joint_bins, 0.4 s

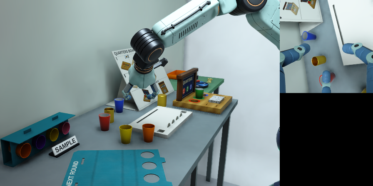R joints -43 42 71 -52 78 -59, 528 266 143, 37 -59 -71, -38 60 -70, 68, tips 0 -42 147, 36 21 146, -36 21 147. Torso joints 209. Base. Camera 129 1127 398, 40 -88 -26, -91 -42 1

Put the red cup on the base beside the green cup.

128 117 152 105 84 105 123 128 128 128 128 128 128 128 128 128 128 128 128 128
